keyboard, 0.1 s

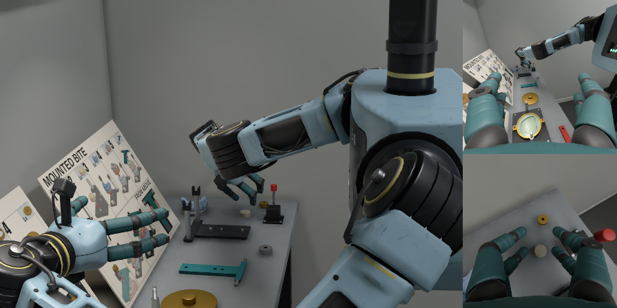R 19 622 1643, 39 79 47, 77 0 -64, 38, tips 19 -27 131, 19 27 131, -19 27 131, -19 -27 131. L -169 380 910, 43 7 90, 90 0 -43, 112, tips 19 66 131, 19 -66 131, -19 -66 131, -19 66 131. Base. Camera 679, -1 30 95, 100 3 0

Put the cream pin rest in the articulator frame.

R> f8 s1
